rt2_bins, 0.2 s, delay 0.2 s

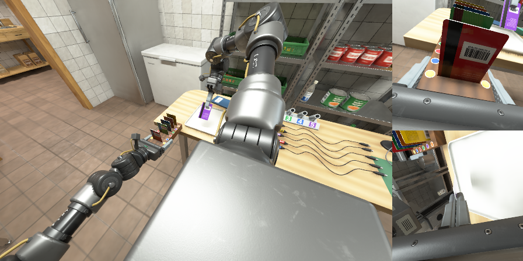R 287 -609 110, -1 68 -73, 1 -73 -68, 0. L 421 -374 17, 1 -97 -25, -100 -1 0, 88. Camera 86 -73 500, 31 -63 -71, -90 -44 0

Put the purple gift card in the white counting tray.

0 125 122 117 131 129 128 255 128 128 128 128 128 128 74
